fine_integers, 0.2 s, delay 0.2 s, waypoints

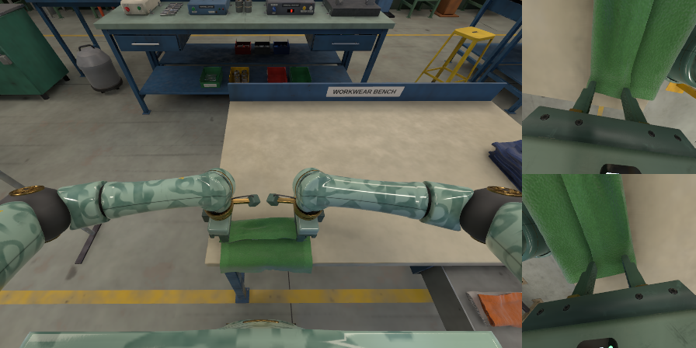R 377 -110 843, 1 1 -100, 100 0 1, 46. L 377 100 844, 1 1 -100, -100 2 -1, 46. Base. Head 0 52. Camera 125 0 1418, 62 0 -78, 0 -100 0
37746,-11050,84330,-22184,-22208,-158,4558,37661,10049,84420,-21960,22316,47,4603,0,0,0,-11,8993

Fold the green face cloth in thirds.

37229,-11716,86489,-22180,-22095,-50,4559,37121,10484,86507,-22062,22441,-654,4604,28,-16,4,-11,8925
